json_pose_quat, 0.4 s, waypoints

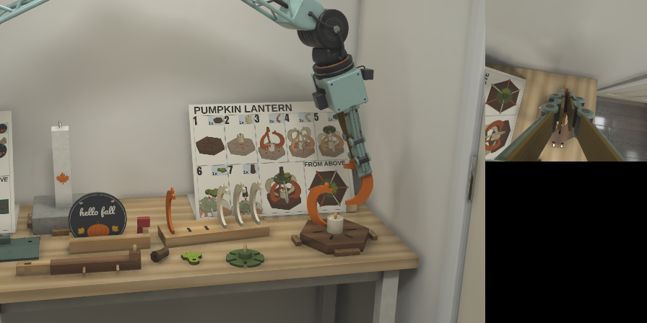R 1135 223 184, 34 0 -94, 1 -100 0, 5. Camera 496 -1326 728, 21 93 -31, 98 -22 2
{"arm": {"position": [1.135, 0.223, 0.184], "rotation": [0.001, 0.985, 0.006, 0.170], "gripper": 0.005}}

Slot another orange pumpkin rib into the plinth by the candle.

{"arm": {"position": [1.136, 0.223, 0.148], "rotation": [0.001, 0.984, 0.005, 0.176], "gripper": 0.000}}
